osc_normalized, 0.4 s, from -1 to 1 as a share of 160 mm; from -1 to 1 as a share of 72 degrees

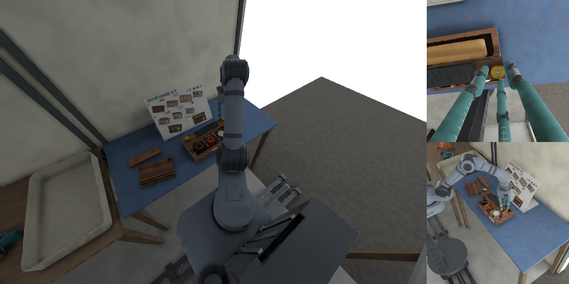R 529 -342 168, 1 1 -100, 57 -82 0, 41. Base. Camera 1 125 807, 50 -36 -79, -58 -81 0

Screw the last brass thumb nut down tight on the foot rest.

[-0.159, 0.005, 0.410, 0.000, 0.000, 0.000, -0.09, 0.000, 0.000, 0.000]
